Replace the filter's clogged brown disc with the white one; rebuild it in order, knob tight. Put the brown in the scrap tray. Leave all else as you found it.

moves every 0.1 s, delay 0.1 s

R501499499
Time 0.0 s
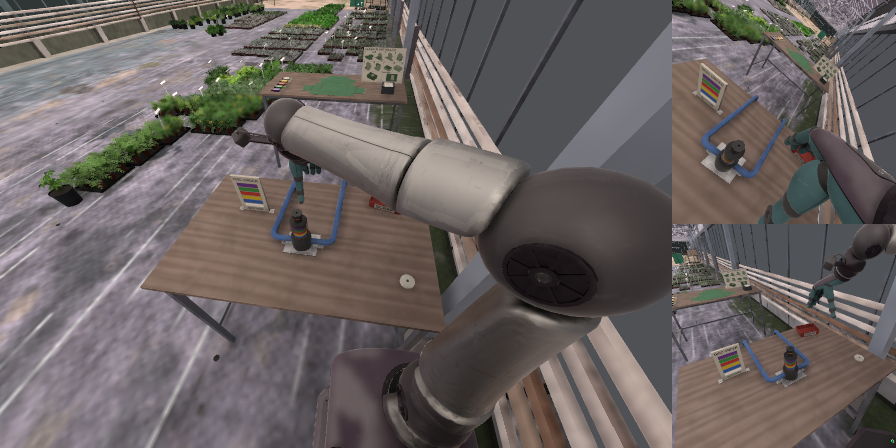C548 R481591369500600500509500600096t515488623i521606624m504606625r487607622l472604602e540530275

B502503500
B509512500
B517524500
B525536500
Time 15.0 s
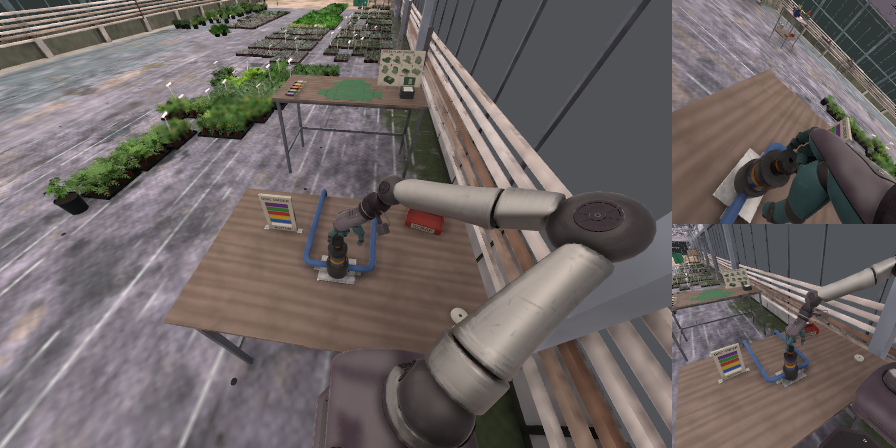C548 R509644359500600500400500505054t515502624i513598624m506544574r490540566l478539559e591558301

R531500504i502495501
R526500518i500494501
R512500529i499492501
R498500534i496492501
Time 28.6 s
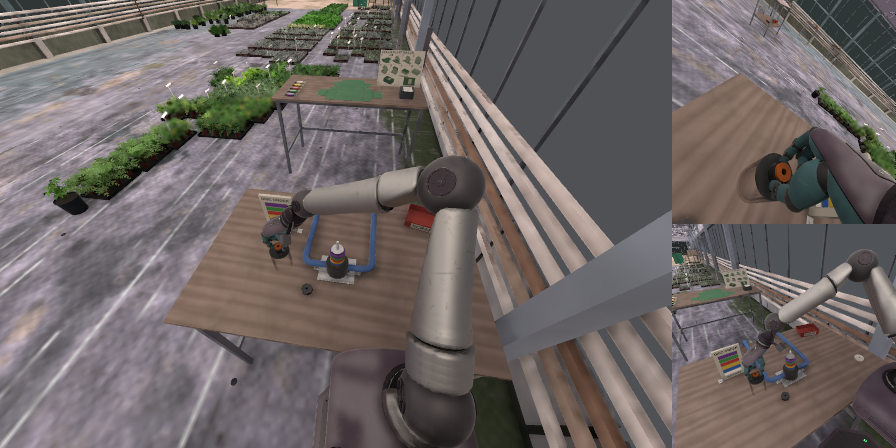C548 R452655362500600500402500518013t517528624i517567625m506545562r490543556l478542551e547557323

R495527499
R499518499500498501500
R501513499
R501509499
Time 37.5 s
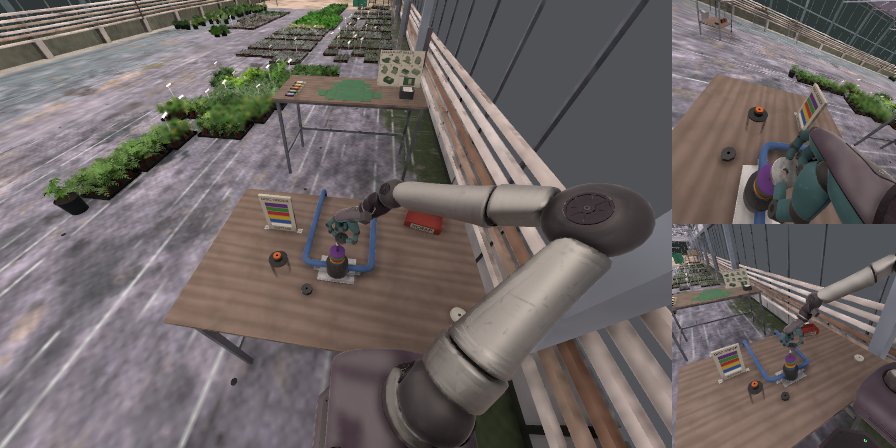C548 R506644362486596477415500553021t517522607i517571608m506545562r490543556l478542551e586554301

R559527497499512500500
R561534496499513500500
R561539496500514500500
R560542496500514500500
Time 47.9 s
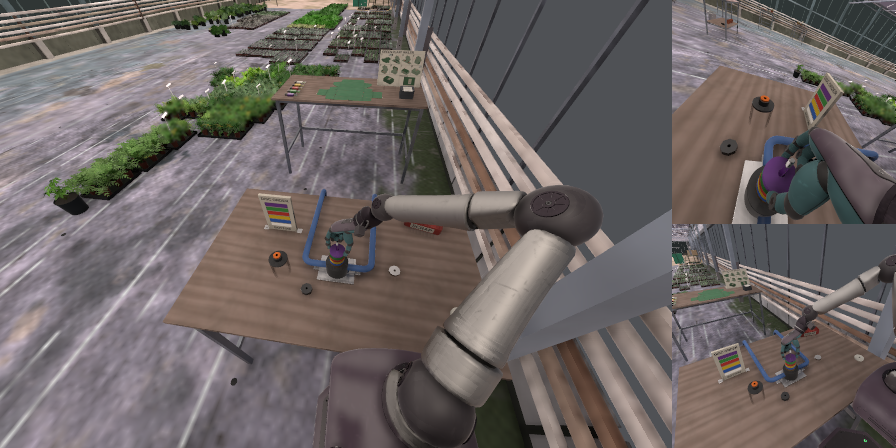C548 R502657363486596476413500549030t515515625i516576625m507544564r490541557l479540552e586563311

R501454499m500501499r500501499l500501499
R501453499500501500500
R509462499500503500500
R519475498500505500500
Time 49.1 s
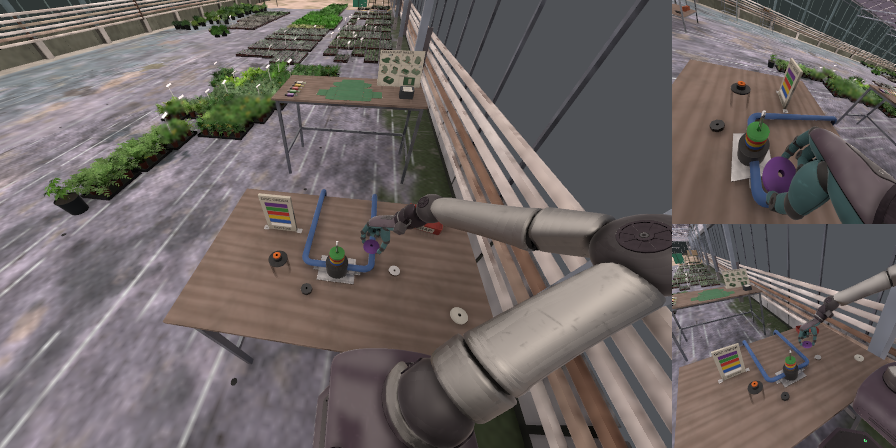C548 R533653362481596480427500569031t515515625i516576625m507545562r490542556l478541551e597556289

R554550495500515499500
R550553496500515499500
R542554496500514500500
R532553497500512500500
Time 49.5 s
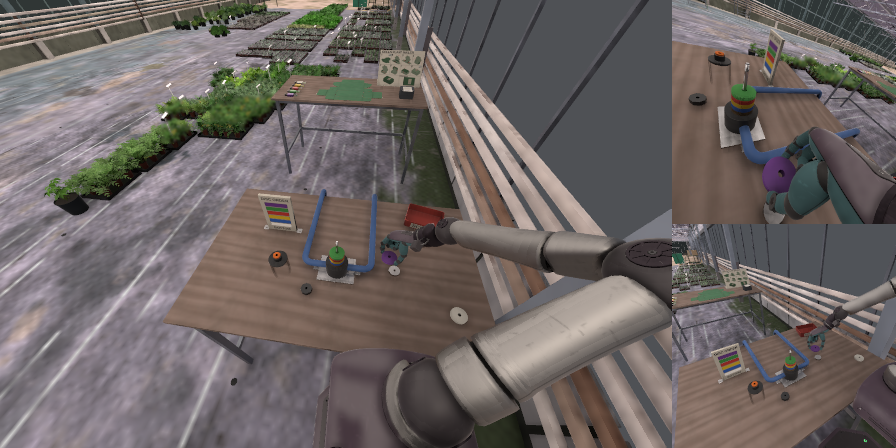C548 R550669362478596483440500580031t515515625i516576625m507545562r490542556l478541551e606564286

R521546497500509500500
R511534498500506499500
R504523498
R501516499
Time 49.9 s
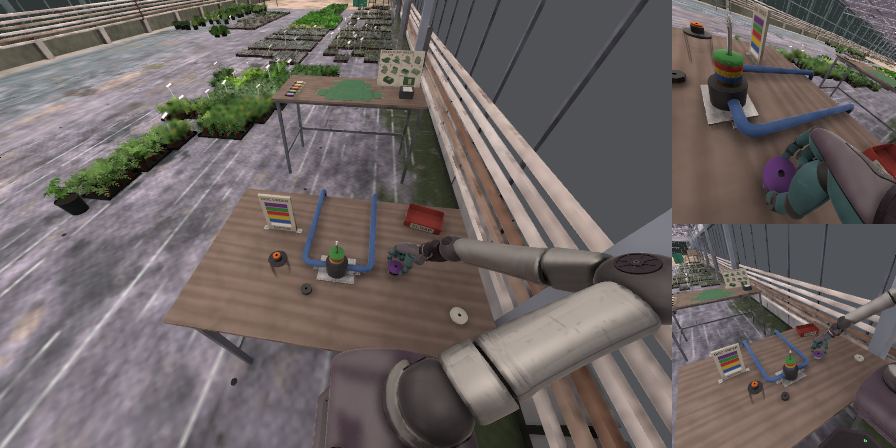C548 R557683361476596485448500585031t515515625i516576625m507545562r490542556l478541551e612574287

R500511499t502518497i501482496r500501499l500501500
hold
hold
hold
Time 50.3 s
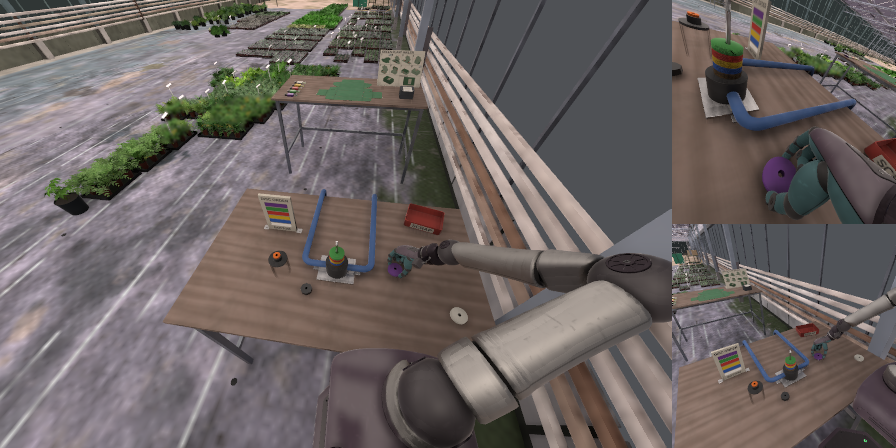C548 R557687361477596486449500586031t516514625i515576625m507545562r490543556l478542551e613577289

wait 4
R499499499501499500500t500509499i501491499
Rt499500500i500499500
Rt500498500i500502500
R500500499500501500500t500496500i500504500
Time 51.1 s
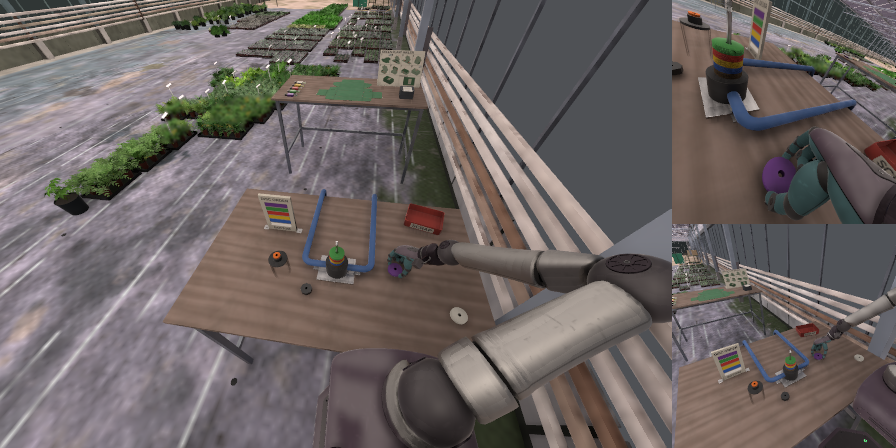C548 R557687361477596486448500585032t516514625i514576625m507545562r490543556l478542551e613577288

R500499499t500491500i500511500m500499503r500499502l500499501
R500497499m500499506r500498506l500500503
R499490499t499496500i501507500r500499504l500499503
R498481500500499500500t499502500i501500500m500500506r500499503l501498506
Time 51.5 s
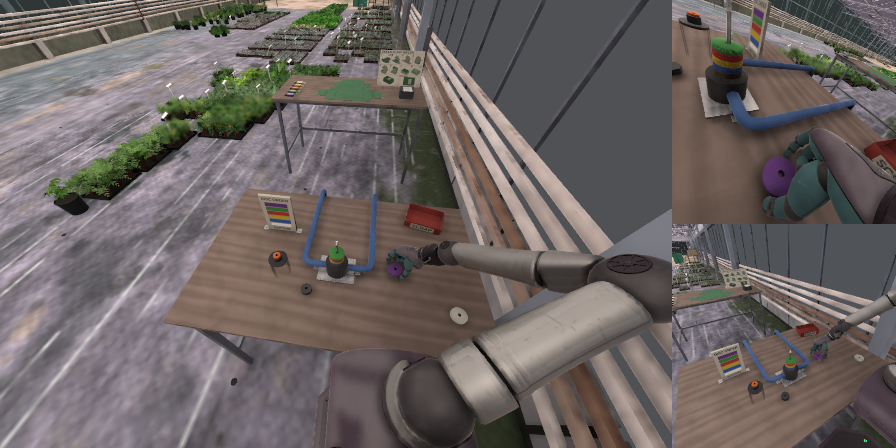C548 R557687361477596486449500586042t516507625i514584626m507544564r490542557l478541552e613577288

R492469500500496500500m500500506r500499505
R483458500500493500500l500500503
R471450500500490500500m500500503r500500504l500500502
R461446501500488500500
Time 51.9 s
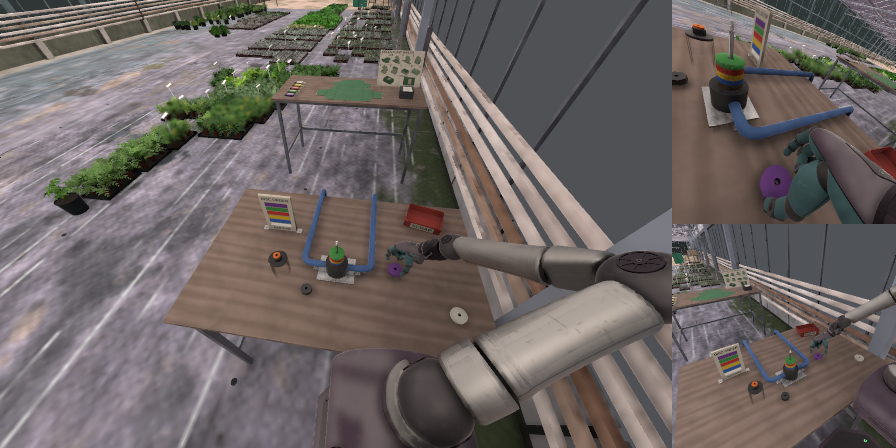C548 R555679361477596486446500584043t515507625i515586625m507544573r490540564l478539558e610571287

R454446501500486500500r500500501
R450447501500486500500
R447450501499486500500l501500501
R445451501500486500500
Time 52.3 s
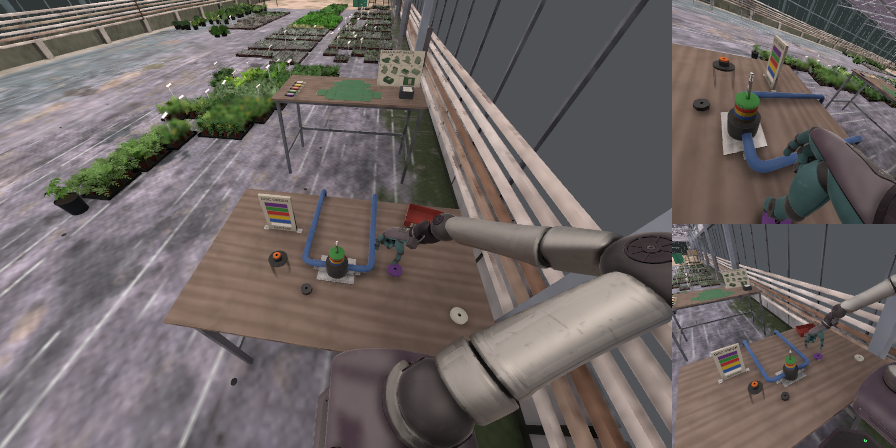C548 R542662362480596483435500576043t515507625i515586625m507544574r490540566l478539559e602561287

R443454501500486501500
R442456501500486501500
R440460501500486501500
R439465501500487500500
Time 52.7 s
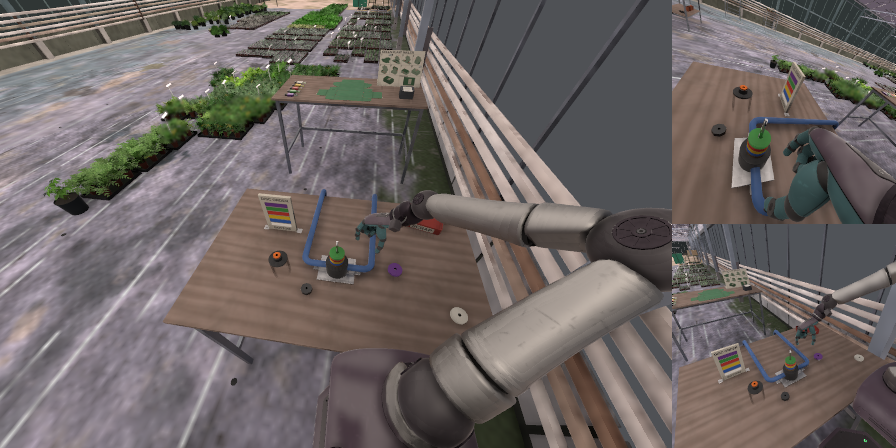C548 R525647363483596479424500565043t515507625i515586625m507544574r490540566l479539560e594554291

R445477501500489500500
R453491500500490500500
R468511500500492500500
R481528500500494501500
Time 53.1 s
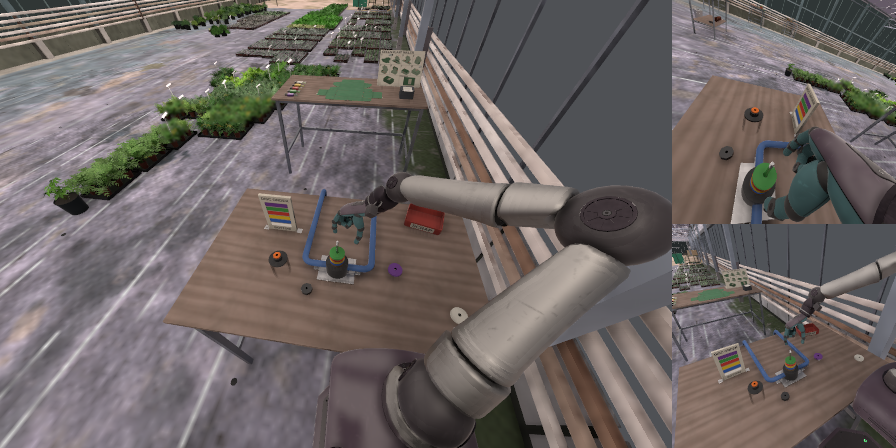C548 R507638363486596477416500554043t515507625i515586625m507544574r490540566l479539560e585551298

R491542500
R497550499
R499547498
R500540498
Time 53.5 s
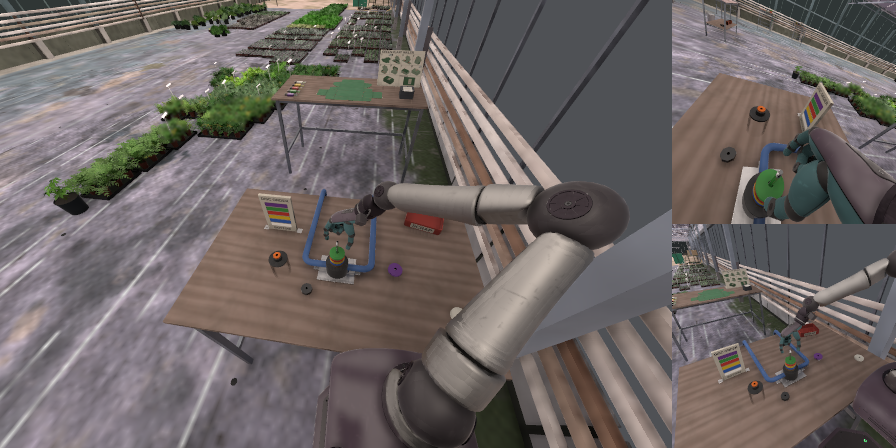C548 R502649363486596476413500549043t515507625i515586625m507544574r490540566l479539560e585558306

R500530498
R500522499
R500513499
hold
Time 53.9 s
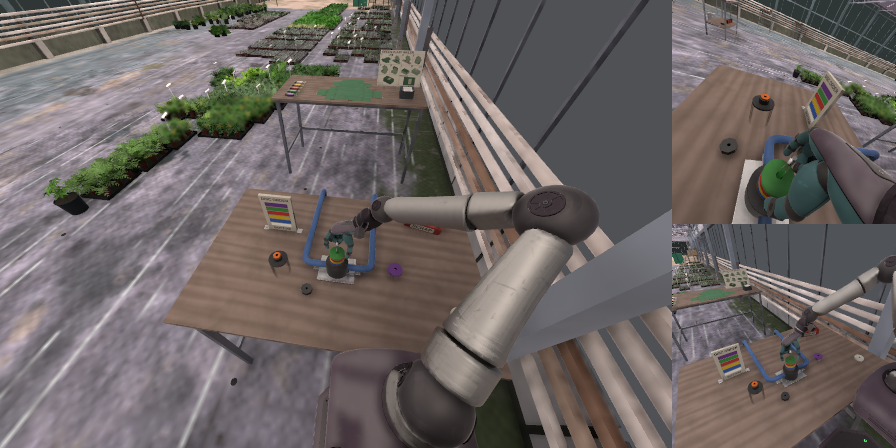C548 R502660363486596476413500549043t515507625i515586625m507544574r490540566l479539560e586563312

hold
Rt500504500i500494500
Rt500510500i500488500
Rt500510500i500488500
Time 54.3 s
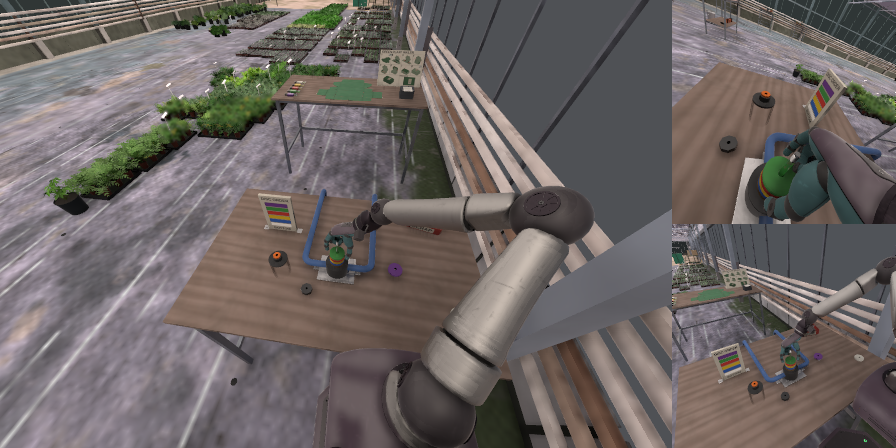C548 R502663363486596476413500549041t515508625i515585625m507544574r490540566l479539560e586564313

Rt500510500i500495500
Rt500501500i500497500
Rt500507499i501490499m500500498r500501498l500500498
Rt501513498i502483497m500500497r500500497
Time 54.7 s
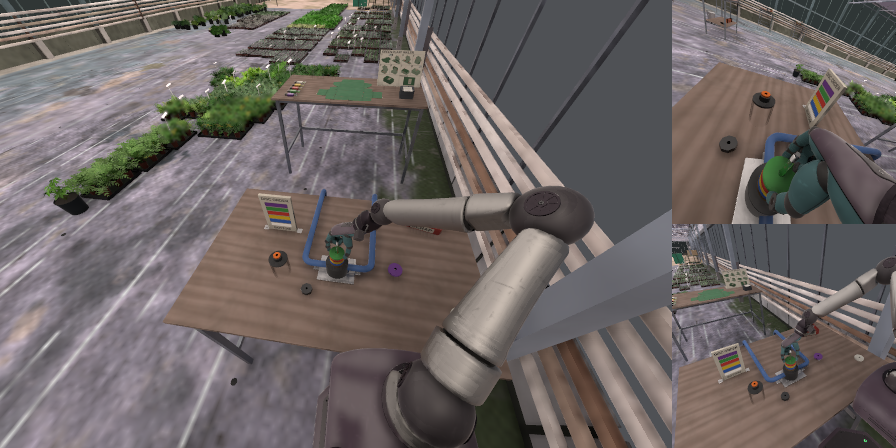C548 R502662363486596476413500549032t515514625i515578626m507544574r490540566l479539560e586564313

Rt501516497i502482496m500500497l501500497
Rt501519497i502481496m500500497r500500497
Rm500500497r500500497l501500497
Rm500500497r500500497
Rm500500497r500500497l500500498
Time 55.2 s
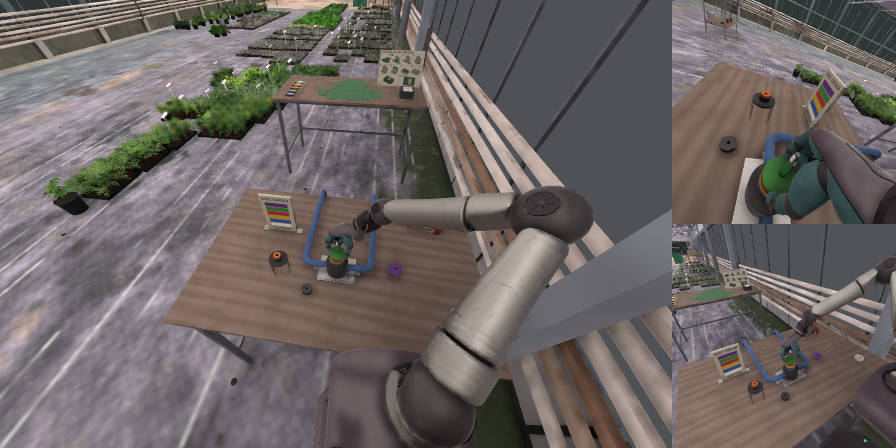C548 R502662363486596476413500549031t515514624i515576625m507544569r490540562l479539556e586564313

Rm500500497r500500497l500500498
hold
Rm500500497r499501498l500501498
hold
hold
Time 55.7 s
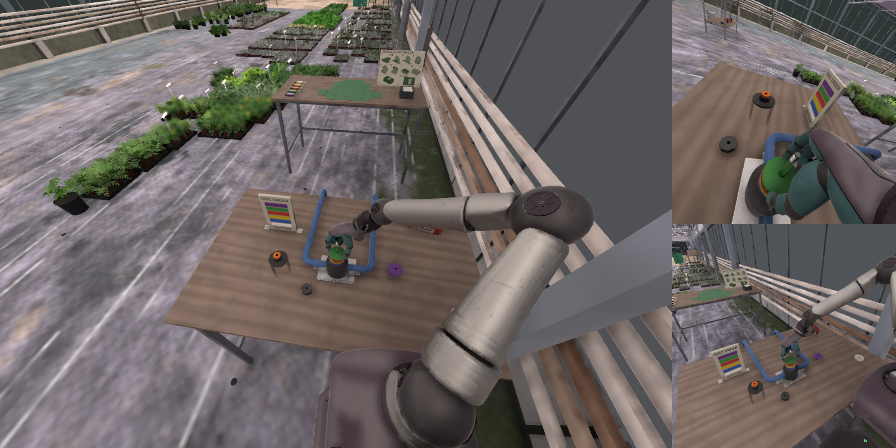C548 R502662363486596476413500549031t515514624i515576625m507544565r490540558l479540553e586564313

R502499499m500501499r500501499l500501499
hold
hold
Rr500502499l500501499
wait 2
R501491499
R501481499
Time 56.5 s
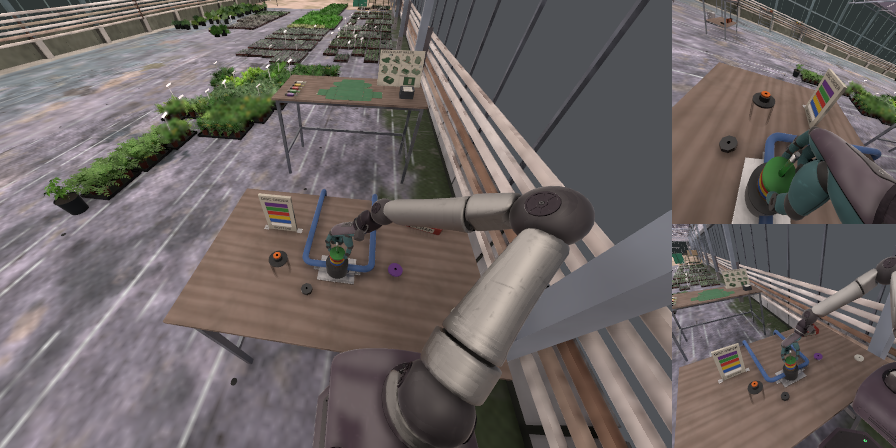C548 R502662363486596476413500549031t515514624i515576625m507545563r490543556l478542551e586564312

R501466499
R501454499
R501448499
R503449498
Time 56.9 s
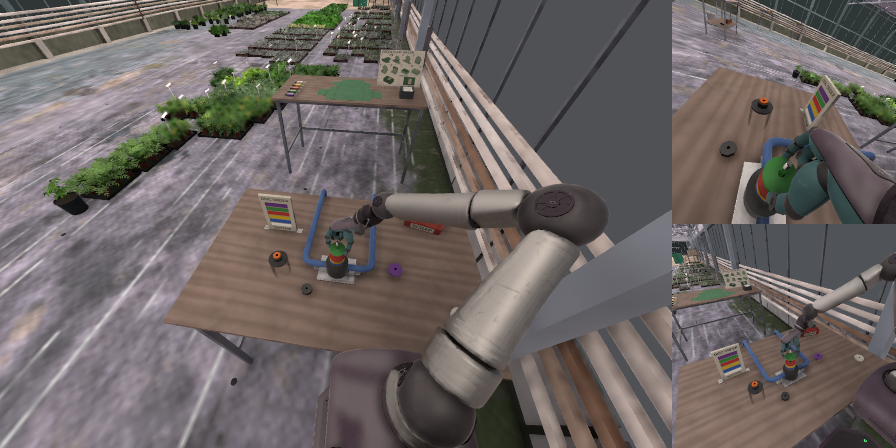C548 R502654363486596476413500549031t515514624i515576625m507545563r490543556l478542551e586560308

R510460498500502500500
R520473498499505500500
R537490497499508500500
R551505497500511500500e523499473
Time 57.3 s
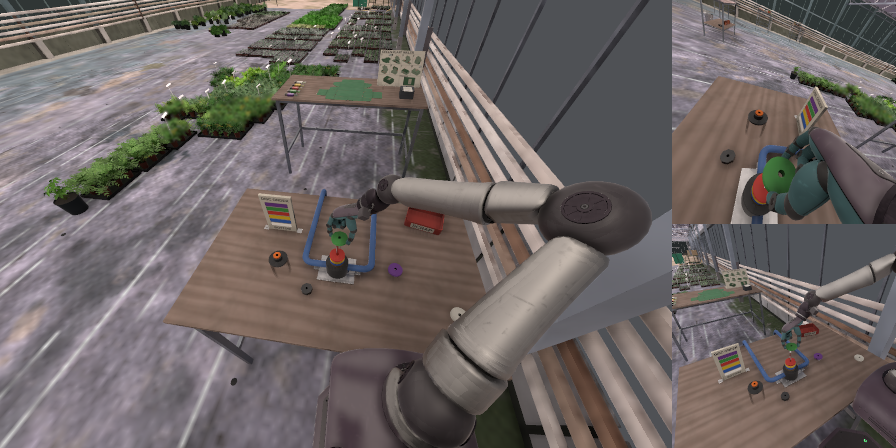C548 R504640363486596477414500551031t515514624i515576625m507545563r490543556l478542551e585553300

R561518496500513500500e529505472
R565527495500514500500
R566534495500515500500
R564538496500515500500
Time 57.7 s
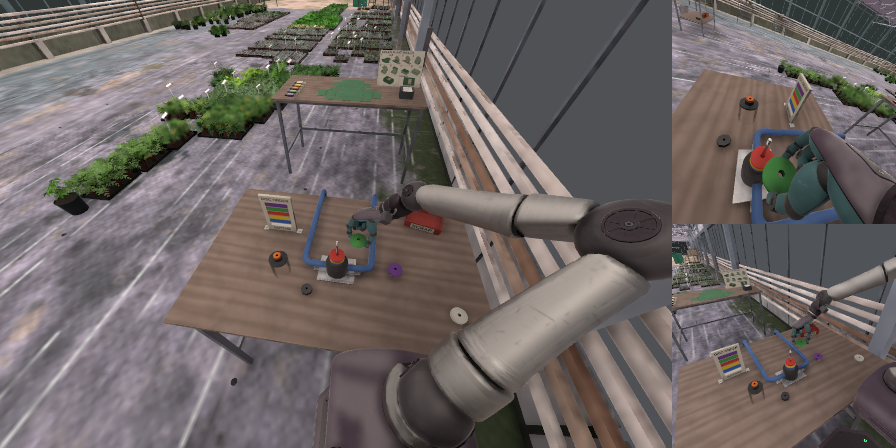C548 R521644363483596479422500562031t515514624i515576625m507545563r490543556l478542551e593554292

R562543495500515500500
R559546496500515499500
R556550495500515499500
R550553496500514499500
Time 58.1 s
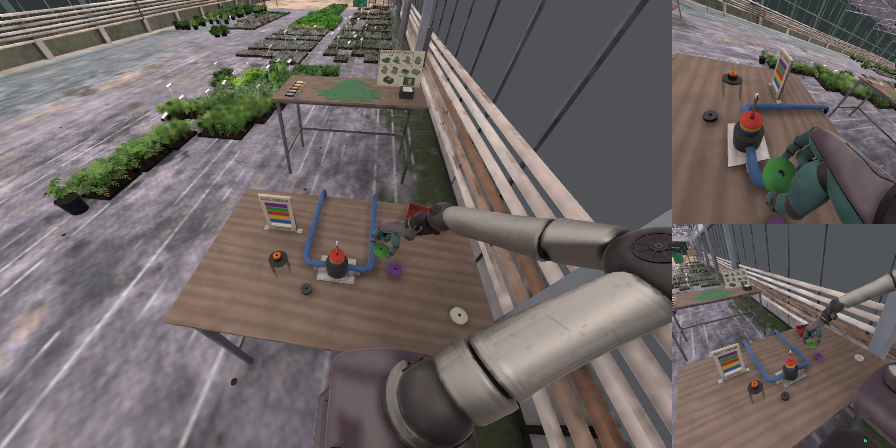C548 R541657362479596482433500574031t515514624i515576625m507545563r490543556l478542551e602559286

R540554496500513500500
R530551497500512500500
R517541497
R508530498500505499500
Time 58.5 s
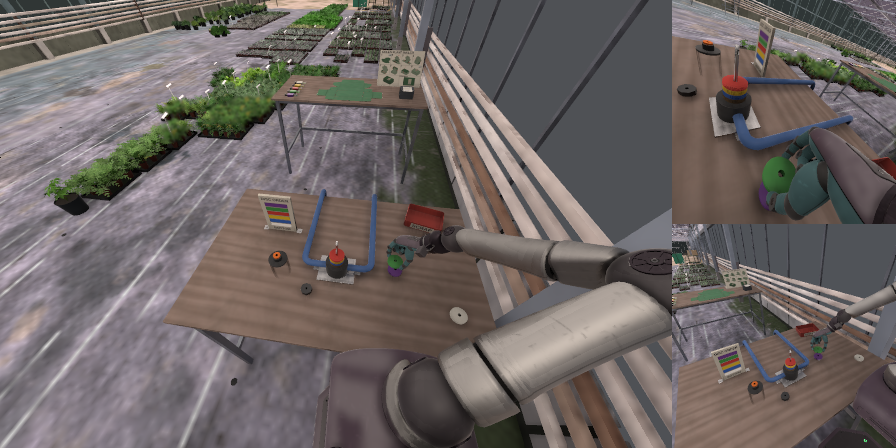C548 R555675361476596485445500584031t515514624i515576625m507545563r490543556l478542551e610569285

R502520499
R500514499
R500508499
hold
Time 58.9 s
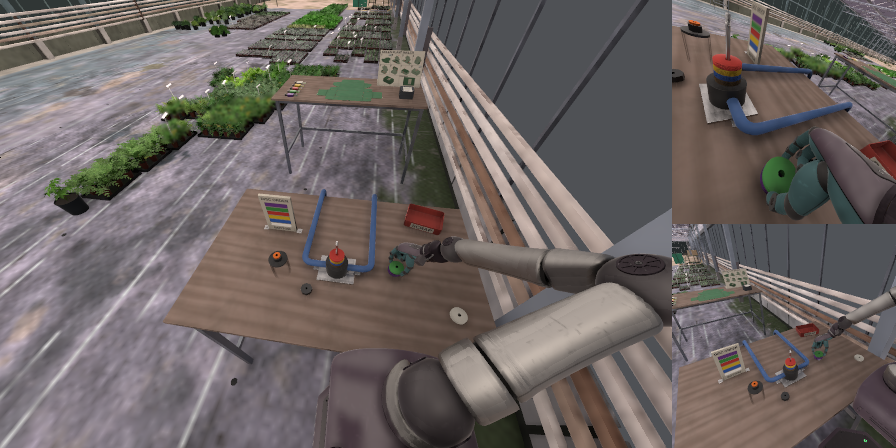C548 R558683361476596485449500586031t515514624i515576625m507545563r490543556l478542551e612574287

hold
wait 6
R499499500
R498499500
hold
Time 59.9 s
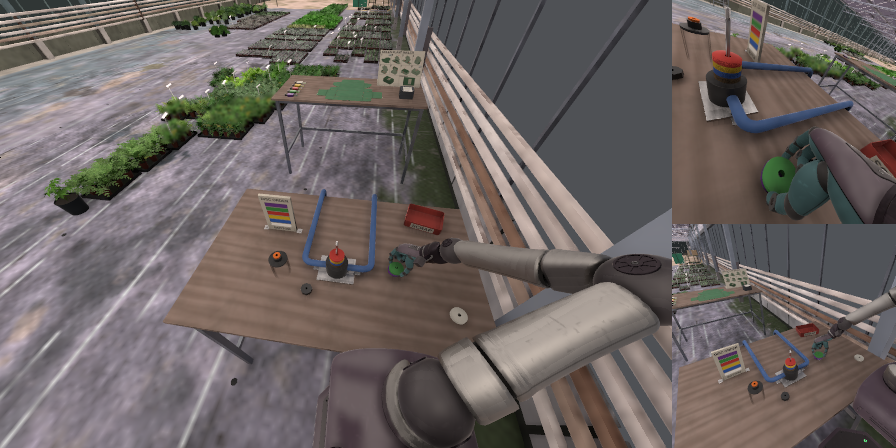C548 R558684361476596486449500586031t515514624i515576625m507545563r490543556l478542551e612575287

hold
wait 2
R500500499501499500500t501509499i501490499
Rt500501500i500499500
Rt500498500i500502500
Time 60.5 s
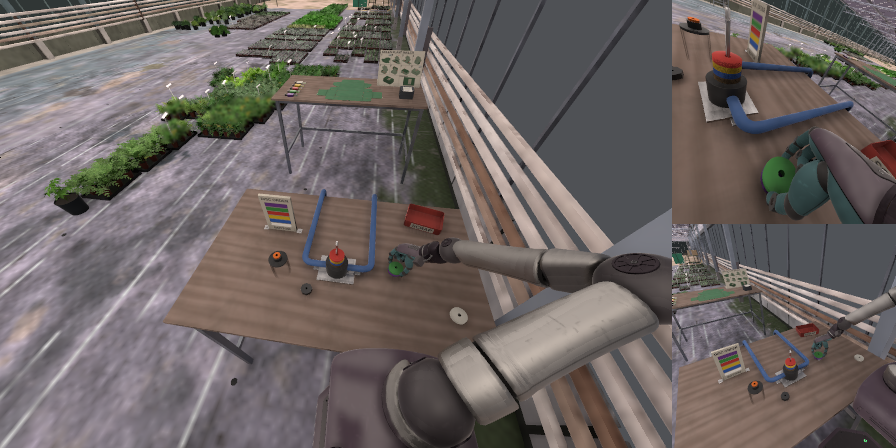C548 R557684361477596486449500586031t515514624i515576625m507545563r490543556l478542551e612575287

R500499499500501500500t500496500i500504500
R499498499t500491500i500511500m500499503r500499502l500499501
R499496499m500499506r500497503l501498505
R499490499t500496500r500498506l500498503
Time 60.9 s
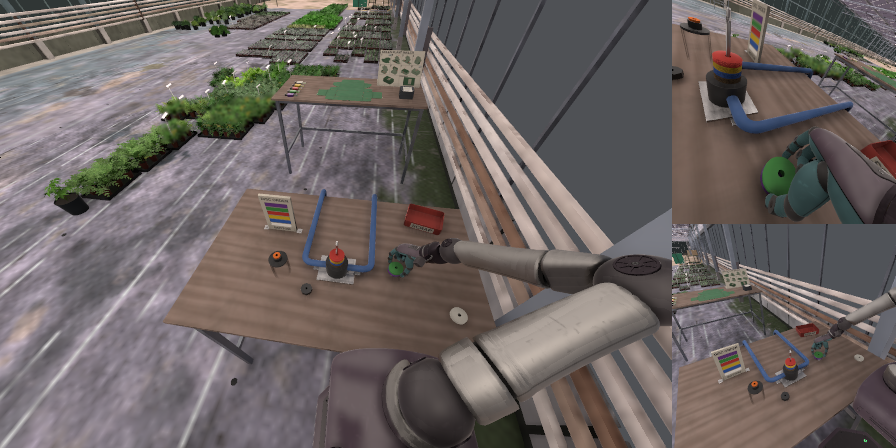C548 R557684361476596486449500586038t515509625i515581626m507545564r490543556l478542551e613575287

R498481499500499500500t500502500i500500499m500500506r500499504l501498506
R491468499500496500500i500498500m500500505
R482457500500493500500m500500504r500501504l501499504
R469450501500489500500m500500503
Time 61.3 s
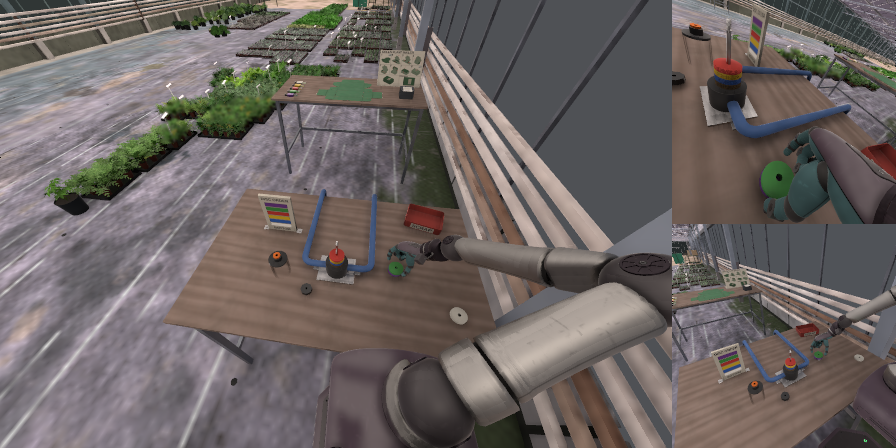C548 R557679361477596486448500585043t515507625i515587625m507544571r490541561l479539557e611572285

R459447501500487500500r500500502
R451447502500486500500r500500502l500500501
R447449501500486500500r500499501
R445451501500486500500
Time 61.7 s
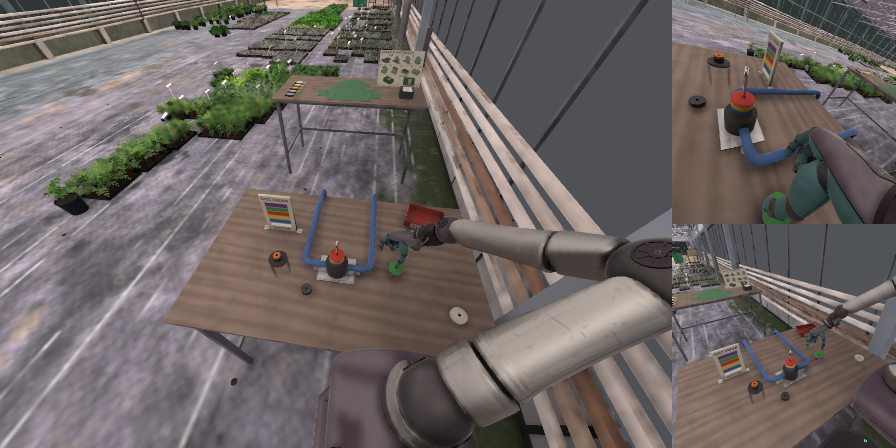C548 R546663362479596483438500578042t515508625i515586626m507544574r490541565l479539559e604562285

R443453501500486500500
R440455502500485501500
R438458502500485501500
R437464502500486501500
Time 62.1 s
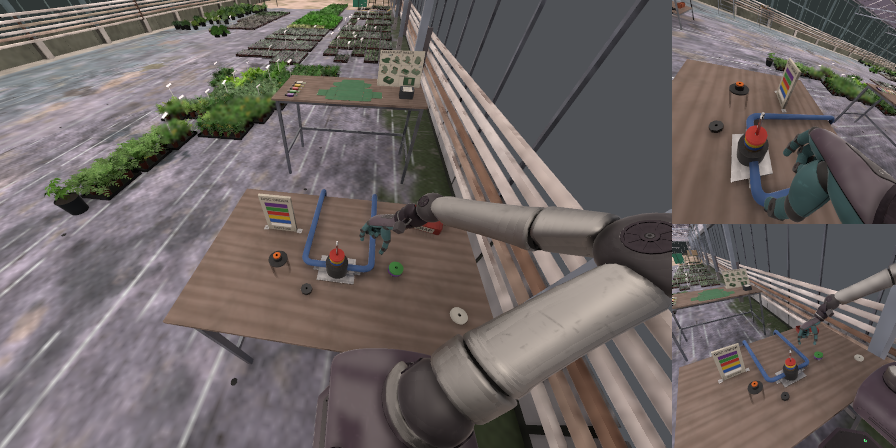C548 R528648362482596480426500567042t515508625i515586626m507544574r490540566l479539560e595554289

R439472501500487500500
R447486500500489500500
R458502500500490500500
R473521500500493500500
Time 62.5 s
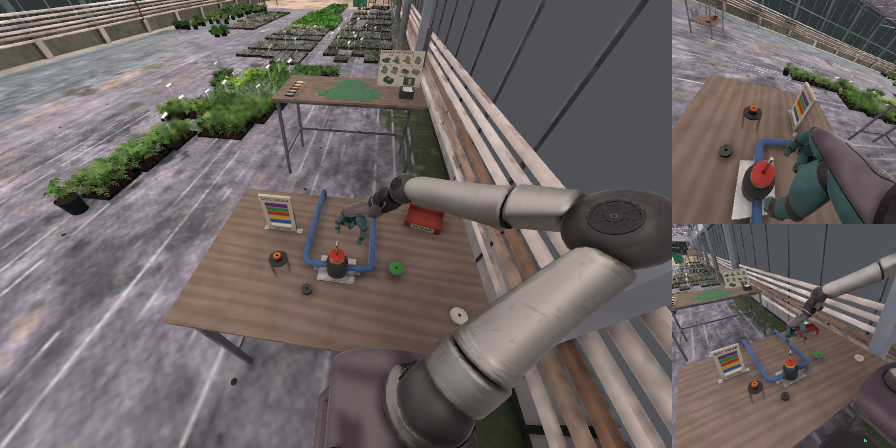C548 R511639363485596478417500556042t515508625i515586626m507544574r490540566l479539560e586551296

R485537500500495501500
R494549499
R499554498
R500550498
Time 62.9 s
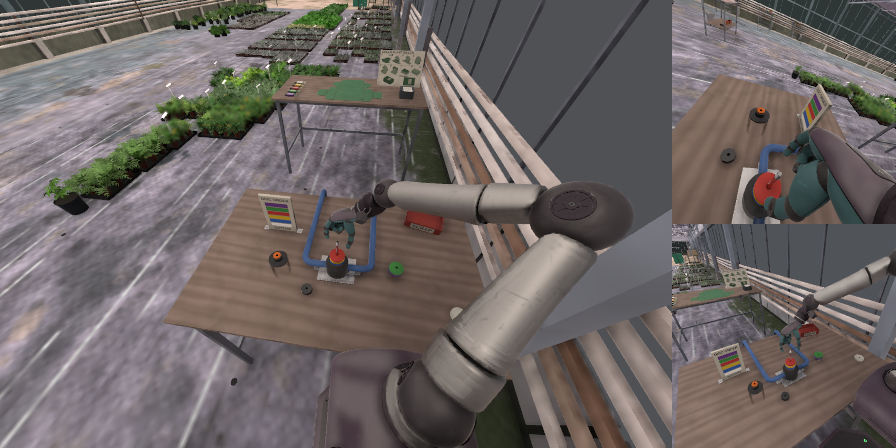C548 R502648363486596476413500550042t515508625i515586626m507544574r490540566l479539560e585557306

R501542498
R500531498
R500522499
R500513499
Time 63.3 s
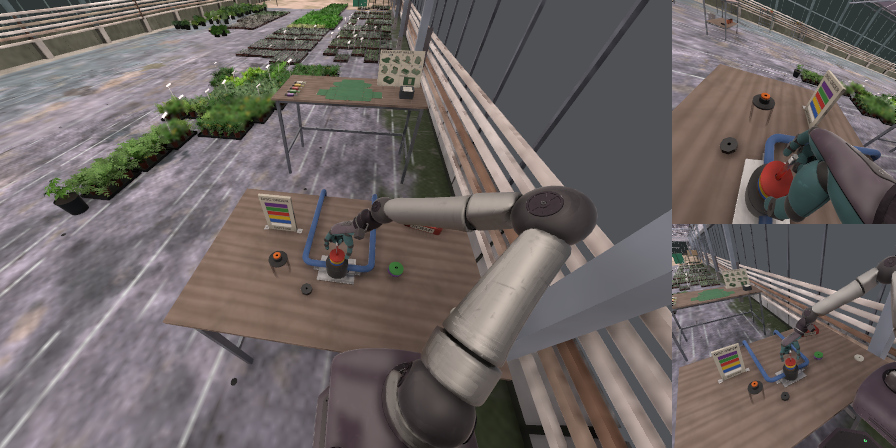C548 R502662363486596476413500549042t515508625i515586626m507544574r490540566l479539560e586564312

hold
hold
Rt500505500i500495500
Rt500511500i500489500
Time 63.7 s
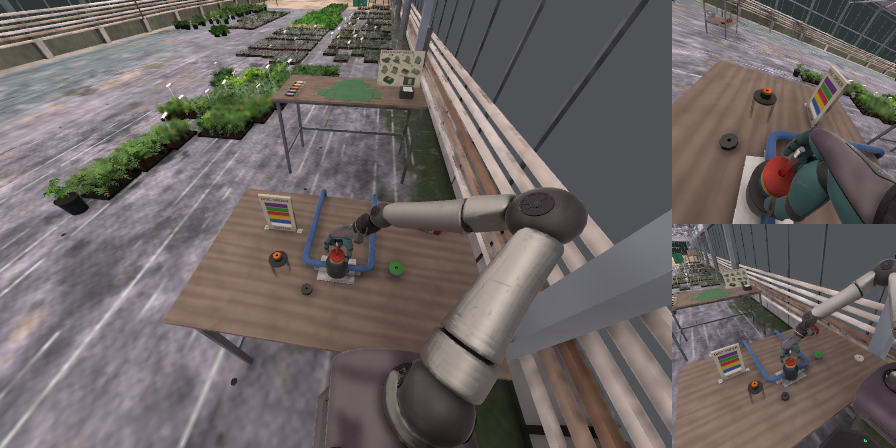C548 R502666363486596476413500549042t515508625i515586626m507544574r490540566l479539560e586566314

Ri500489500
Rt500510500i500494500
Rt500501499i501496499
Rt501507499i502489498m500500497r500500498l500501498
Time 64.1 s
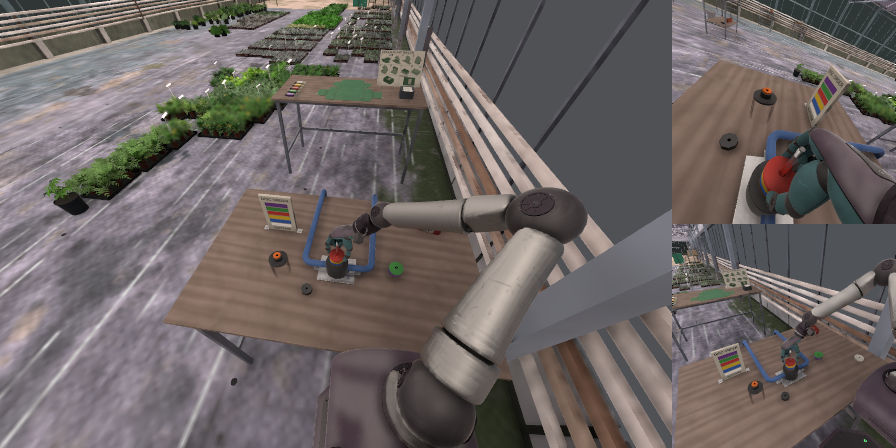C548 R502666363486596476413500549031t515515625i515579626m507544574r490540566l479539560e586566314

Rt501513498i502483497r500500497l501500497
Rt501517498m500500497l501500497
Rt501519497i501483497m500500497r500500497l501501497
Rm500500497r500500497l501500497
